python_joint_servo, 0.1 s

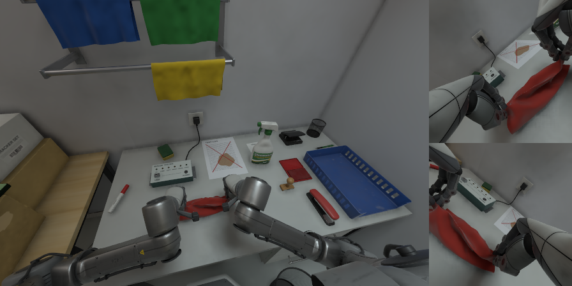R joints 8 31 -47 137 -2 -92 49, 443 -142 804, 1 0 -100, 99 14 1, 0, tips 16 37 134, 23 50 134, 7 52 135, -11 51 131. L joints 27 31 -71 134 -1 -99 74, 433 54 804, 1 0 -100, -99 14 0, 0, tips 18 -44 133, 25 -59 135, 7 -59 135, -11 -54 132. Torso joints 708. Base. Head -11 43. Camera 135 -17 1412, 72 -15 -68, -20 -98 0
right.servo_j([0.135, 0.534, -0.824, 2.392, -0.032, -1.609, 0.863])
right.gripper.move(0.000)
right.move_thumb(0.016, 0.037, 0.134)
right.move_index(0.023, 0.050, 0.134)
right.move_middle(0.007, 0.052, 0.135)
right.move_ring(-0.011, 0.051, 0.131)
left.servo_j([0.466, 0.543, -1.234, 2.337, -0.023, -1.736, 1.294])
left.gripper.move(0.000)
left.move_thumb(0.018, -0.044, 0.133)
left.move_index(0.025, -0.059, 0.135)
left.move_middle(0.007, -0.059, 0.135)
left.move_ring(-0.011, -0.054, 0.132)
torso.move(0.708)
base.move(0.000, 0.000, 0.000)
head.move(-0.200, 0.749)

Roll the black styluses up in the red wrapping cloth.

right.servo_j([0.103, 0.547, -0.861, 2.434, -0.089, -1.616, 0.878])
right.move_thumb(0.019, 0.066, 0.122)
right.move_index(0.020, 0.036, 0.127)
right.move_middle(0.006, 0.043, 0.130)
left.servo_j([0.442, 0.542, -1.271, 2.376, -0.082, -1.763, 1.304])
left.move_thumb(0.020, -0.068, 0.121)
left.move_index(0.021, -0.043, 0.128)
left.move_middle(0.006, -0.052, 0.131)
left.move_ring(-0.011, -0.055, 0.132)
